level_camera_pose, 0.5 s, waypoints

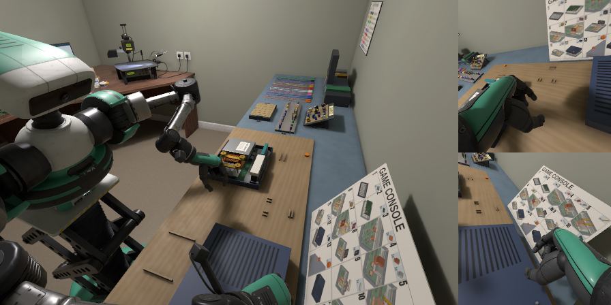R 66 513 226, 4 95 30, 91 -16 38, 20, tips 15 22 124, 15 71 125, 6 43 74, -10 40 66, -22 39 60. L -46 514 572, 22 96 -20, -92 14 -36, 20, tips 14 -22 125, 15 -71 125, 6 -43 74, -10 -40 66, -21 -39 59. Base. Camera 644, -1 55 83, 100 1 0
R516628306504595530591484538020t500500500i500500500m500500500r500500500l500500500 L489629393522596480408514464020t500500500i500500500m500500500r500500500l500500500 B500500500

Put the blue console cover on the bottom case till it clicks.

R516628307504595530591484538020m500500499r500500499 L489628393i500501500l500500499 B526408500
